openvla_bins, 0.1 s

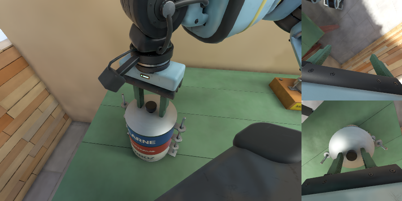R 1 15 320, 0 68 74, -88 -35 32, 50. L -419 176 41, 0 68 74, -87 36 -33, 110. Base. Head -29 47. Camera 437, 0 -68 -74

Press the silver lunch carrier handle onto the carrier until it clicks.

128 124 123 128 128 128 115 128 128 128 128 128 128 255 128 128 128 128 128
